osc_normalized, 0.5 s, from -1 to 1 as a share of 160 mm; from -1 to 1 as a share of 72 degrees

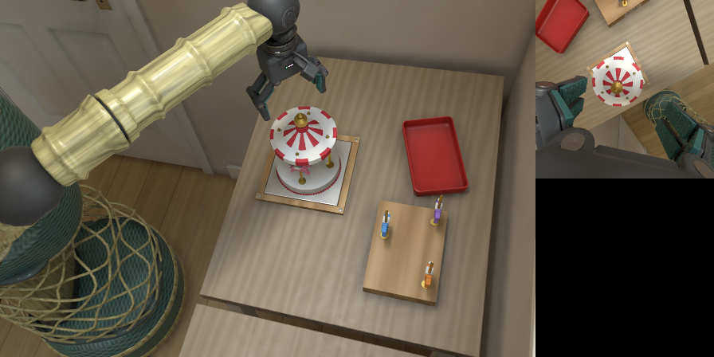R 809 -91 299, 0 -5 -100, -93 -36 1, 112. Camera 817 -785 1177, -7 51 -86, 98 -11 -15

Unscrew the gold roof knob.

[0.053, 0.038, -0.103, 0.038, 0.013, -0.011, -1.00]
